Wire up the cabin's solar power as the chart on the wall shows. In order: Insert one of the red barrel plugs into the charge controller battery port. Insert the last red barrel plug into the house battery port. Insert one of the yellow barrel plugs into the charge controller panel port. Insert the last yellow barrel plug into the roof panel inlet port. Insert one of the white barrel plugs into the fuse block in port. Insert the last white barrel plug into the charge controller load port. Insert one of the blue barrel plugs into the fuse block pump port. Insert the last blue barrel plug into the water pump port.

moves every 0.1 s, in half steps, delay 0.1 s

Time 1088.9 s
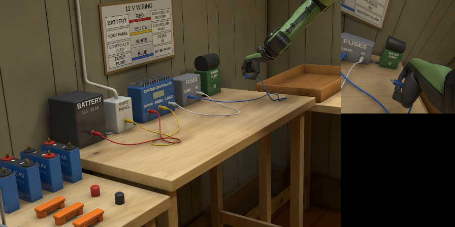C516 R578614767474596512462478590002t518535605i518557608m506546562r490543555e657537773

B500500485
R496500498
hold
hold
hold
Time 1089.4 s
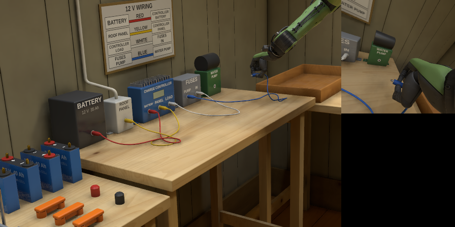C516 R583614771475596513465478591002t518535605i518557608m506546562r490543555e660538773

hold
R489504506500508503500
R476510512498516504500
R464516516492534509500t501512493i503486491m500499501r500500501
R455518518487548513500t501511494i503488492
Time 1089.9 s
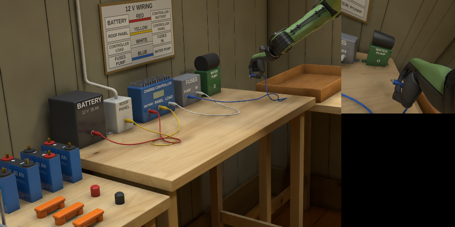C516 R579616772474595514474479594002t518535605i518557608m506546562r490543555e663554766

R454520516484558515500t501512494i503486492
R455518518481562515500t501515492i503484490
R457518519482564512500t502517490i504482487
R457518519482564509500t502515492i504484489
R449520523480560503500t501512494i502486492r500500499
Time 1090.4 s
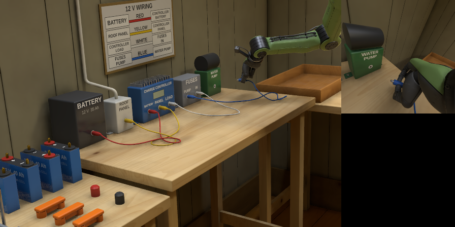C516 R568621776470594514524493597001t517535605i519556608m506545563r490543556e650574752

R443524528479554496500t502515492i503484490
R441524532479538493500t502517490i504482487
R445522534483520495500t503519488i504480485
R458518531489508499500t504522486i505478483r500500501
R472512525494502502500t504524484i505476481
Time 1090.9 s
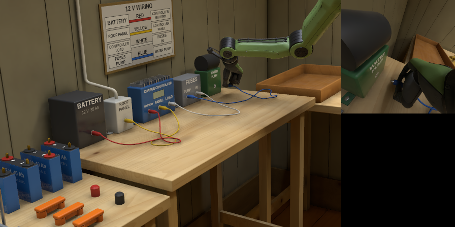C516 R552628784477597507562509578000t517535605i519556608m506545563r490543555e618575741

R486506514i506476481
R494502505t504522486i505477483
Rt503518489i504480486m500501499r500500499
R502500499500500500500t502514493i503484490m500501498r500501498
R500500500t502510495i502487493
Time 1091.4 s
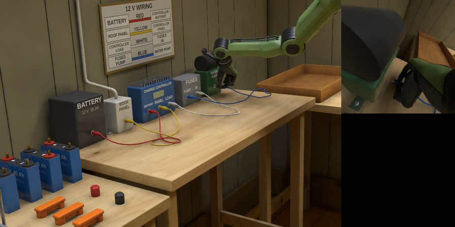C516 R549629787476597505562512578001t517535605i519557608m506545562r490543555e615574741

R495500504498502501500i502487492m501500500
R489498506498506501500m500500501r500500501
R489498506497508502500
R491500505
R492500506498502501500
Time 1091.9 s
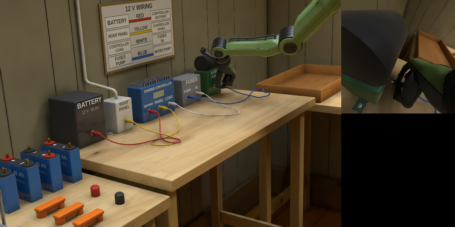C516 R547629788475597504565513575001t517535606i520557609m506546562r490544555e612572740

R494498505
R492498506498502501500
R489498506
R487496506498500501500t504512493i501486491m500499501r500499500
R484496505498498501500t505515492i502484489
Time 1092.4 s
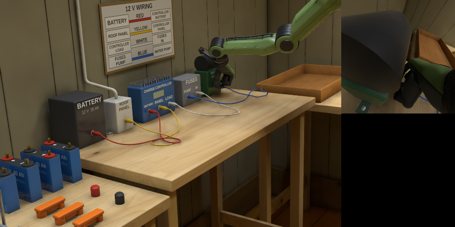C516 R546629789475597502566515574001t515535605i520557609m506546562r490544555e609570740

R484496505t506517490i503482487
R487498506500500503500t507519488i505480485
Rt507521486i505478483
R488496507t506523485i506476481
R489496506
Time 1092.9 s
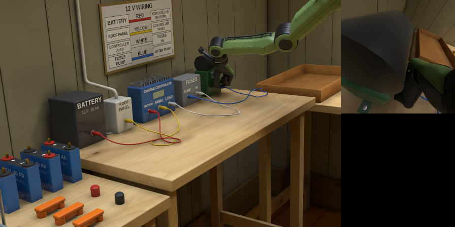C516 R545629789474597502566516573000t514536605i518557608m506545563r490543555e608570740

R495498504500498500500
R503498498502498499500
R508498494503498498500
R514498489503500498500
R520500487503500498500t506519488i505479485m500501499
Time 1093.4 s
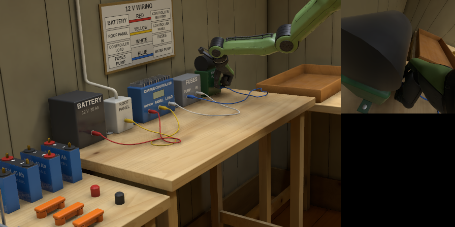C516 R546629789475597503565515574000t515536605i519557608m506545563r490543555e610571740

R520498489503500498500t505515491i504482488m500501498r500501499
R513500494t504511494i503486491
R503500498t503510495i503487492
Rm500500501
hold
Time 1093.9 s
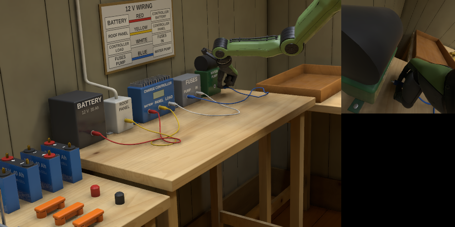C516 R549629787477597505566512574001t516535605i518557608m506546561r490544555e614574740

R499500498r500499501
hold
R494500502498502501500
R488498510498504501500
R484498512497504502500
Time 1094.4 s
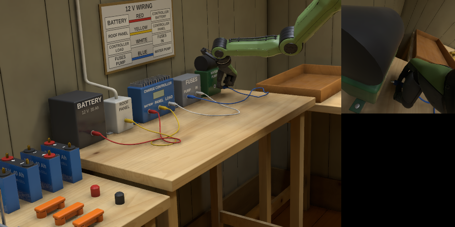C516 R549629787476597504566513574001t516535605i518557608m506546562r490543555e613573740

R486498511
R489498509498502501500
R489498506498500501500
R488498504498500501500t502512493i503486491m500499501
R487498506497500502500
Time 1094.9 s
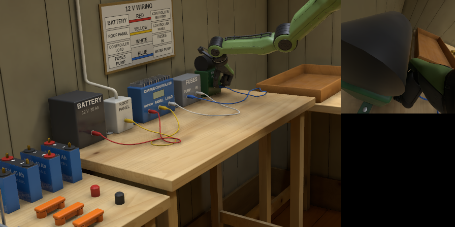C516 R545629789475597502568516572001t516535605i518557608m506545562r490543555e608569740

R487498506t502514492i503484489
Rt503516491i504481487
Rt504519489i504479485
Rt505521487i505477483
Rt505523485i505475480
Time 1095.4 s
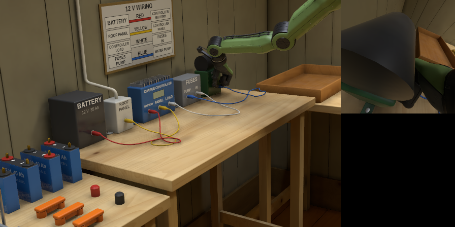C516 R544629790474597501568517572000t515536604i519557608m506545563r490543555e606568740

R488496502
R481496505497500502500
R475494507495500504500
R471492508497498505500
R471492508
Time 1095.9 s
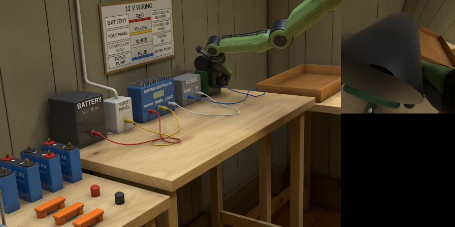C516 R543629791473596499568520570000t511538603i519558608m506545563r490543555e602565739

Rt509520487i506475480
R481492505
R490494503503496500500
R497496503504496499500
R503498500504498499500
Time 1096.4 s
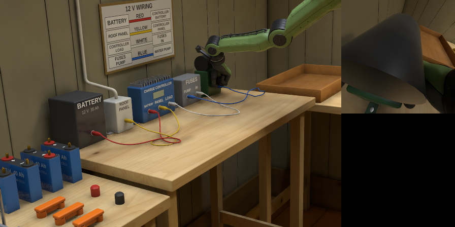C516 R543629791473596500568519571000t512538603i518558608m506545563r490543555e603566739

R504498499
R502498499502498499500
R503498500
hold
Rt507519488i506476482
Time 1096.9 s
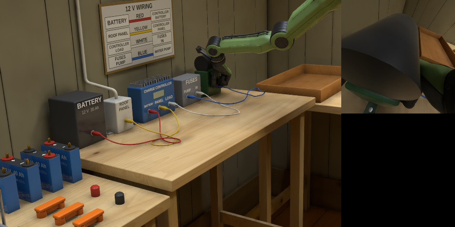C516 R543629791473596501567518572000t513537603i518558608m506545563r490543555e605568740

Rt506516492i505479486m500501499r500501499
Rt504511495i503485491
Rt502504498i501494497m500500499
R500500500t500500499i500500499m500499501r500499501
Rt500498499i499502499
Rt500497500i499502499
R500500500t501496500i500503499
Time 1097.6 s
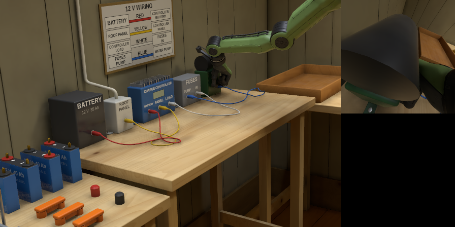C516 R543629791474596501567518572003t513534604i518560609m506545563r490543556e605568740

Rt502492503i499506499m500499505r500498504
Rt504493502m500500506r500497506
Rt504497502i500503500m500500506r500498506
Rt502501500m500500506r500500506
R502496499t501501500m500499505r500500504
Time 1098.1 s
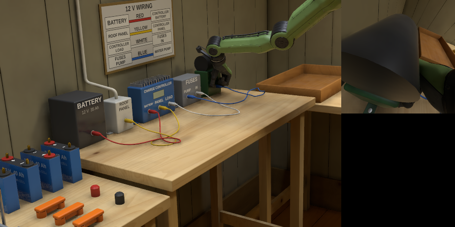C516 R543629791473596501567518572013t517527606i518566608m506544571r490540563e605568740

R509480495503502498500r500500503
R521460491506502495500
R535446483514504499500
R544442472522506505500t500496500i499504500
R554442465527506514500t498488501i498512500
